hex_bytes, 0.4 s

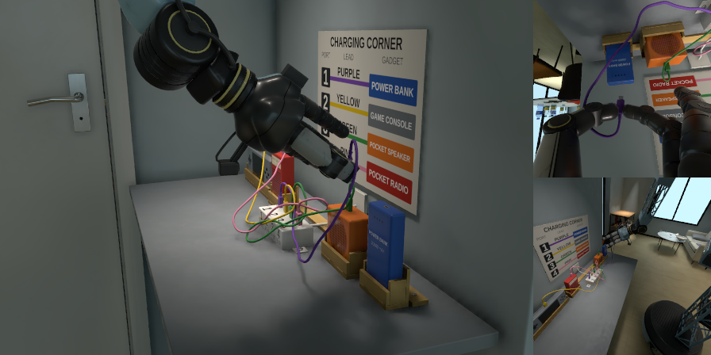R 105 182 717, 77 60 22, -18 -12 98, 5, tips 0 -17 159, 30 94 177, 0 11 161, -30 94 177. Camera 393, -1 27 96, 100 2 0

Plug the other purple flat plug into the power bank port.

73B8319EA7CA7F061DFFF800800800800800800800800800800800800
